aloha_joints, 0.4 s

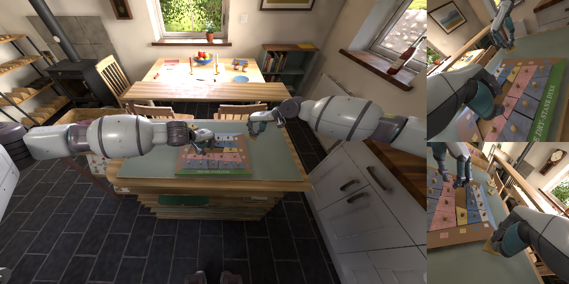R joints 86 57 -92 96 91 -38 -17, 710 -227 90, 3 4 -100, 62 78 4, 0, tips 22 46 153, 34 62 155, 10 68 155. L joints 84 47 -97 119 37 -48 54, 597 34 79, 6 -6 -100, -80 59 -8, 26, tips 21 -35 153, 33 -81 154, 9 -82 154. Torso joints 546. Base. Head 0 49. Camera 135 0 663, 66 0 -75, 0 -100 0
[1.469, 0.825, -1.689, 2.076, 0.643, -0.842, 0.934, 0.22, 0.021, -0.035, 0.153, 0.033, -0.081, 0.154, 0.009, -0.082, 0.154, 1.503, 0.991, -1.602, 1.682, 1.583, -0.656, -0.301, 0.00, 0.022, 0.046, 0.153, 0.034, 0.062, 0.155, 0.010, 0.068, 0.155, 0.546, 0.000, 0.000, 0.000, 0.002, 0.850]

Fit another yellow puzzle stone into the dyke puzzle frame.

[1.569, 0.820, -1.746, 1.894, 0.897, -0.664, 0.651, 0.22, 0.021, -0.035, 0.153, 0.033, -0.081, 0.155, 0.009, -0.082, 0.154, 1.380, 0.890, -1.472, 1.866, 0.941, -0.810, 0.523, 0.00, 0.022, 0.053, 0.151, 0.033, 0.060, 0.154, 0.009, 0.064, 0.153, 0.546, 0.000, 0.000, 0.000, 0.001, 0.848]
